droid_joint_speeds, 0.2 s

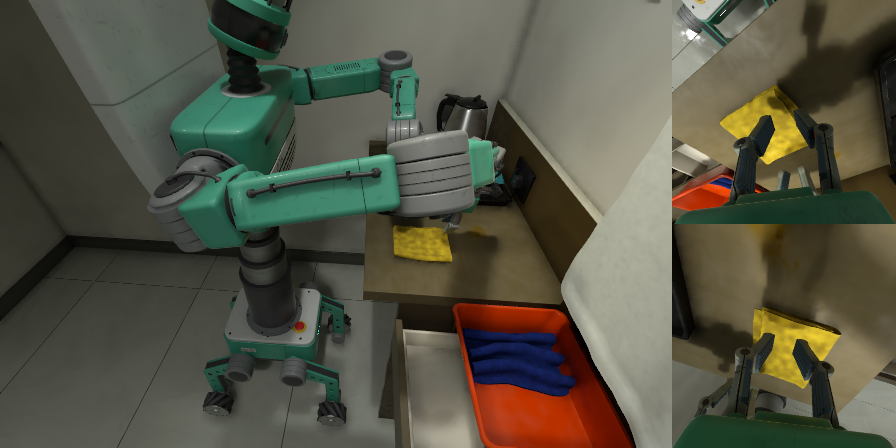R joints 108 8 60 82 -57 -61 -120, 521 -3 845, -8 17 -98, -1 -98 -17, 26. L joints 97 20 81 115 -95 -81 74, 411 48 847, 13 -1 -99, 36 93 4, 28. Torso joints 228. Base. Camera 287 -686 1400, -7 76 -64, 100 8 -1

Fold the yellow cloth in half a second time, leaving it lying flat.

[0.02, -0.47, -0.08, -0.43, 0.06, -0.41, 0.10, 0.77, -0.02, -0.14, 0.01, -0.03, -0.01, -0.01, 0.98, 0.77, -0.022, 0.000, 0.000, 0.00]
